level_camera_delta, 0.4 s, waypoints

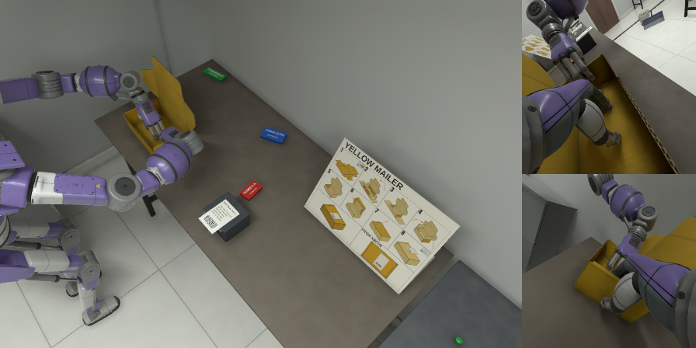R -348 1183 979, -18 96 22, -62 -28 73, 21, tips 15 32 124, 21 68 125, 4 67 124, -13 66 121. L -439 1207 1082, -2 100 3, -65 -4 76, 50, tips 15 -14 124, 21 -78 126, 4 -79 126, -13 -80 122. Base. Camera 2026, 0 81 59, 100 0 0

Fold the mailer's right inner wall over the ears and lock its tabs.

R494455507480503484501t500497500i500498501m500498501r500500500 L497510502502500502503t500500499i499495500m500498501r500500500 B500500500
